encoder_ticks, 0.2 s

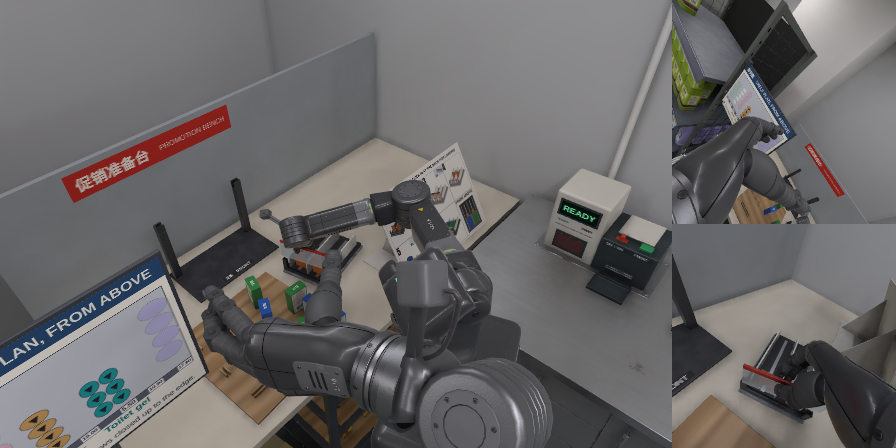R joints 86 58 -95 92 48 -94 137, 526 -451 1016, 32 -3 -95, -9 -100 0, 0, tips 15 41 124, 24 55 126, 6 55 125, -10 43 56, -22 42 51. L joints 25 131 68 97 -57 87 -49, 140 180 1668, 64 -75 -18, -74 -66 11, 96, tips 15 12 123, 21 -106 124, 4 -106 125, -13 -107 122, -28 -104 102. Torso joints 378. Base. Camera -58 431 1999, 35 -68 -65, -91 -41 -6
3022,2707,966,3091,2597,984,3612,0,15,41,124,24,55,126,6,55,125,-10,43,56,-22,42,51,2333,3541,2827,3151,1395,3033,1487,96,15,12,123,21,-106,124,4,-106,125,-13,-107,122,-28,-104,102,378,0,0,2048

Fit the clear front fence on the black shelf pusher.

3006,2700,966,3063,2593,993,3624,0,16,53,120,22,48,123,6,49,123,-10,43,56,-22,42,51,2333,3541,2827,3151,1395,3033,1487,96,15,12,123,21,-106,124,4,-106,125,-13,-107,122,-28,-104,102,378,0,0,2048
